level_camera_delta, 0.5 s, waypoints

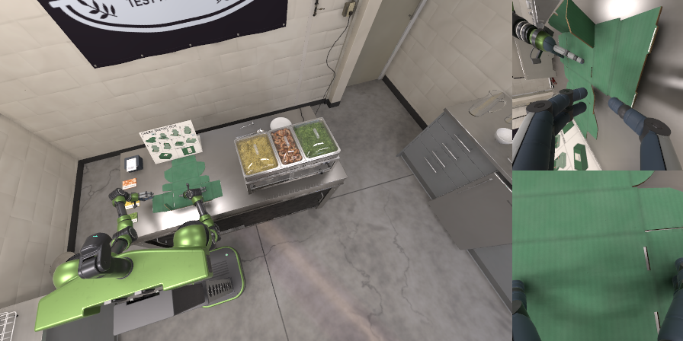R -589 1574 600, -9 88 47, 97 -3 25, 126, tips 0 -104 126, 12 102 129, -12 102 128. L -885 1497 541, 77 57 28, -56 82 -14, 30, tips 0 24 145, 12 -23 146, -12 -23 146. Base. Camera 1575, -4 89 45, 100 5 0

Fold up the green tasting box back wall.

R504520496500499497500t500513510i500501499m500482512 L525523577514480493501t500501500i500500500m500500500 B500500500
